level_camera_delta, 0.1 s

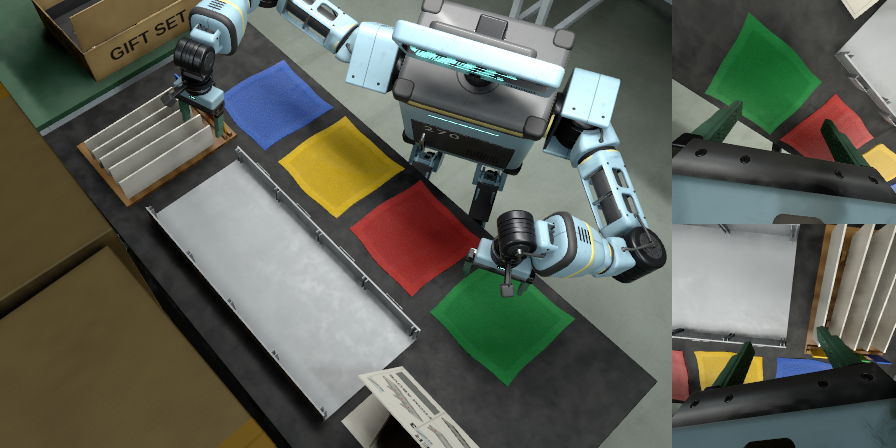R -331 1247 1000, -9 99 -11, -86 -2 50, 88. L 340 1272 588, 0 100 0, -93 0 36, 110. Base. Camera 1479, 0 87 50, 100 0 0

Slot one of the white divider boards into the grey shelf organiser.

R464522506492510506492 L500500500 B500500500
